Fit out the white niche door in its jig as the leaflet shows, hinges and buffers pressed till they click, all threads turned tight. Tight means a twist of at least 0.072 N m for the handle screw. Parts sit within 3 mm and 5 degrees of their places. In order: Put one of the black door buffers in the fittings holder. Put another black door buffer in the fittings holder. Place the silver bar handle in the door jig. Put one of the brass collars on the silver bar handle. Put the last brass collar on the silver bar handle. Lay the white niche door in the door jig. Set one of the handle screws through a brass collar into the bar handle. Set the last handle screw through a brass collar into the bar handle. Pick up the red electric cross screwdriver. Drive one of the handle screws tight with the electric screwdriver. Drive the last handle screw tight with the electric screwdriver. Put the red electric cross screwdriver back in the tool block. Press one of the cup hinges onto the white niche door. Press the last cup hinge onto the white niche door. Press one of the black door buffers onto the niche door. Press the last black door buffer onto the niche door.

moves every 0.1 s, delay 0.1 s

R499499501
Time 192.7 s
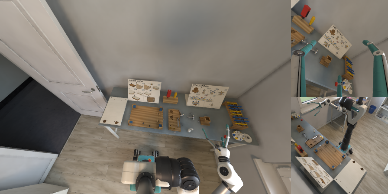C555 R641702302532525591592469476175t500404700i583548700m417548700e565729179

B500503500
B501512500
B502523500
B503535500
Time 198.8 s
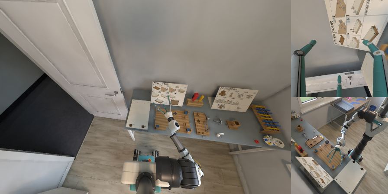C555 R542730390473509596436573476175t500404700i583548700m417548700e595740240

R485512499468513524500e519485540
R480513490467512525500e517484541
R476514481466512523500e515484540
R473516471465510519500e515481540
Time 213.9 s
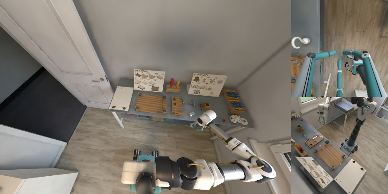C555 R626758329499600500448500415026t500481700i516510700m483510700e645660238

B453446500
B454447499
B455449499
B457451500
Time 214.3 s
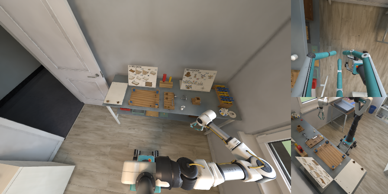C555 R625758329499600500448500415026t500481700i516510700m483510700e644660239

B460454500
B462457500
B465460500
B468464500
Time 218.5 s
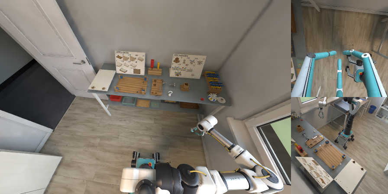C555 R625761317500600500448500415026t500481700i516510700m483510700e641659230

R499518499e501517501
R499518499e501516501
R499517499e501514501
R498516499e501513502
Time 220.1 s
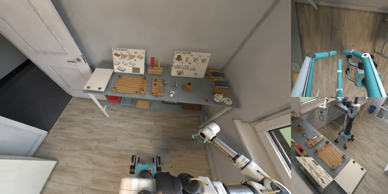C555 R624762302499600499448499415026t500481700i516510700m483510700e641656218

R499506499e499506501
R499513499e499509503
R499520499e499513504
R499526499e499516505
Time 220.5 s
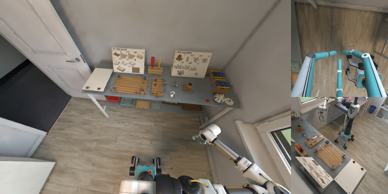C555 R623761297499600499448499415026t500481700i516510700m483510700e640654213

R499527500e499517506
R500527499e499516507
R499528500e499516508
R499527499e499515508
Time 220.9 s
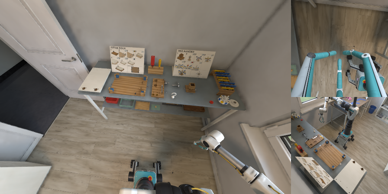C555 R623759284500600499448499415026t500481700i516510700m483510700e639648202

R499525499e499513508
R499522499e499511508
R499520499e498510508
R499522499e498510509
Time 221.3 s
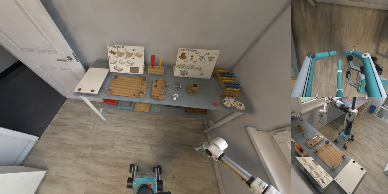C555 R622758272499600499448499415026t500481700i516510700m483510700e638642193

R499523499e498510510
R499521499e498509510
R499518499e497508510
R499520500e497508512
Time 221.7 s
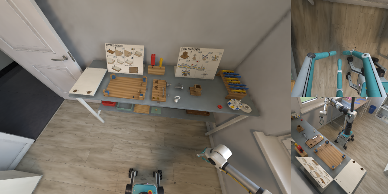C555 R621756259500600499448499415026t500481700i516510700m483510700e637634183

R499521500e496507513
R499522500e495506514
R500519499e494504514
R499517500e493503513
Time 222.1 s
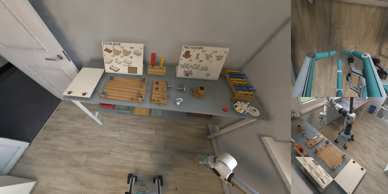C555 R620752245500600499448499415026t500481700i516510700m483510700e634624173

R499513500501500500500e494501512
R499509500e496500509
Re497498509
hold
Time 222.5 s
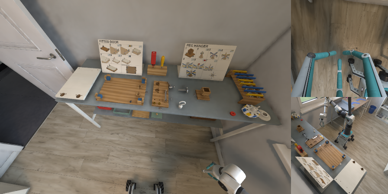C556 R620747234500600500448500415026t500481700i516510700m483510700e631613164

R499500499
hold
hold
R497506496
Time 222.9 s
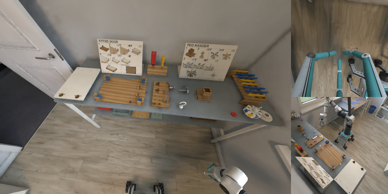C555 R620746233500600500448500415026t500481700i516510700m483510700e631611164

R495515491
R490528484
R486540477
R482551471501499500500
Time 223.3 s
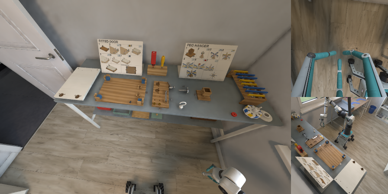C555 R618752230500600500448500415026t500481700i516510700m483510700e632615166

R480558467
R479562465
R478563465500499500500
R478563464
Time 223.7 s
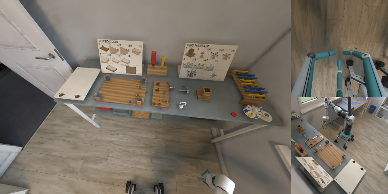C555 R613769221500600501448500414026t500481700i516510700m483510700e635624167

R478563465
R478563464500499500500
R478563465
R478563465501498500500
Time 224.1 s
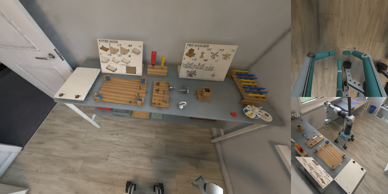C555 R605793208499600500449500414026t500481700i516510700m483510700e638646169

R479563465
R479563464
R479562464500499499500
R479562464
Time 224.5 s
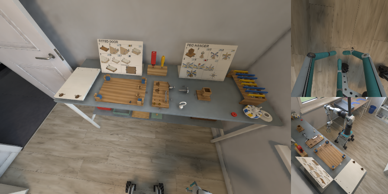C555 R598815197499600501450500413026t500481700i516510700m483510700e636666168

R479562465e482560494
R479563465500499500500
R479563465
R479563465
